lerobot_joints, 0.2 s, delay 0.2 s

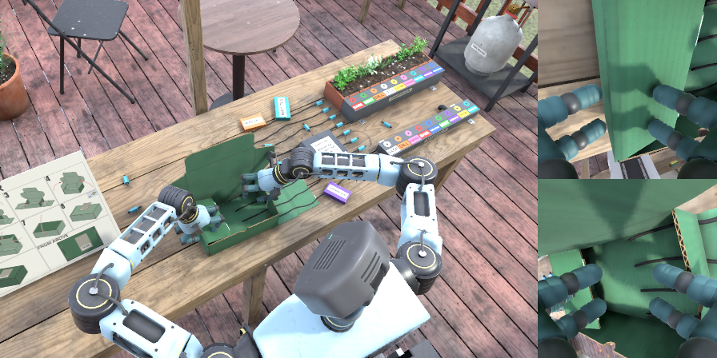R joints 81 47 -90 104 -94 46 -18, 532 -57 82, 31 55 -78, -17 -77 -62, 39, tips 19 -28 112, 19 28 112, -19 28 112, -19 -28 112. L joints 96 43 -105 99 -77 65 -37, 483 108 61, 0 -29 -96, 1 -96 29, 40, tips 19 28 113, 19 -28 112, -19 -27 112, -19 28 112. Torso joints 625. Base. Camera -77 274 1171, 48 -31 -82, -46 -88 7
{"right_j1.pos": 81.4, "right_j2.pos": 47.2, "right_j3.pos": -90.2, "right_j4.pos": 103.8, "right_j5.pos": -93.8, "right_j6.pos": 46.0, "right_j7.pos": -18.2, "right_grip.pos": 35, "right_thumb_x.pos": 18.6, "right_thumb_y.pos": -27.7, "right_thumb_z.pos": 111.9, "right_index_x.pos": 18.6, "right_index_y.pos": 28.0, "right_index_z.pos": 112.1, "right_middle_x.pos": -18.6, "right_middle_y.pos": 28.0, "right_middle_z.pos": 112.2, "right_ring_x.pos": -18.6, "right_ring_y.pos": -27.9, "right_ring_z.pos": 112.1, "left_j1.pos": 96.4, "left_j2.pos": 42.6, "left_j3.pos": -105.0, "left_j4.pos": 99.0, "left_j5.pos": -76.6, "left_j6.pos": 64.8, "left_j7.pos": -37.4, "left_grip.pos": 36, "left_thumb_x.pos": 18.6, "left_thumb_y.pos": 28.5, "left_thumb_z.pos": 112.6, "left_index_x.pos": 18.6, "left_index_y.pos": -28.2, "left_index_z.pos": 112.4, "left_middle_x.pos": -18.6, "left_middle_y.pos": -27.5, "left_middle_z.pos": 111.8, "left_ring_x.pos": -18.6, "left_ring_y.pos": 27.6, "left_ring_z.pos": 111.9, "t1.pos": 625.1, "forward.pos": 0.0, "left.pos": 0.0, "turn_left.pos": 0.0}

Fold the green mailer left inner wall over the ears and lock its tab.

{"right_j1.pos": 79.9, "right_j2.pos": 47.5, "right_j3.pos": -90.3, "right_j4.pos": 103.4, "right_j5.pos": -93.2, "right_j6.pos": 43.9, "right_j7.pos": -19.3, "right_grip.pos": 39, "right_thumb_x.pos": 18.6, "right_thumb_y.pos": -28.1, "right_thumb_z.pos": 111.7, "right_index_x.pos": 18.6, "right_index_y.pos": 39.5, "right_index_z.pos": 116.0, "right_middle_x.pos": -18.6, "right_middle_y.pos": 29.4, "right_middle_z.pos": 113.1, "right_ring_x.pos": -18.6, "right_ring_y.pos": -28.5, "right_ring_z.pos": 112.4, "left_j1.pos": 98.6, "left_j2.pos": 36.6, "left_j3.pos": -108.0, "left_j4.pos": 96.7, "left_j5.pos": -79.9, "left_j6.pos": 69.7, "left_j7.pos": -32.0, "left_grip.pos": 36, "left_thumb_x.pos": 18.6, "left_thumb_y.pos": 29.5, "left_thumb_z.pos": 113.1, "left_index_x.pos": 18.6, "left_index_y.pos": -28.2, "left_index_z.pos": 112.5, "left_middle_x.pos": -18.6, "left_middle_y.pos": -28.0, "left_middle_z.pos": 111.9, "left_ring_x.pos": -18.6, "left_ring_y.pos": 28.7, "left_ring_z.pos": 112.3, "t1.pos": 626.2, "forward.pos": 0.0, "left.pos": 0.1, "turn_left.pos": 0.0}
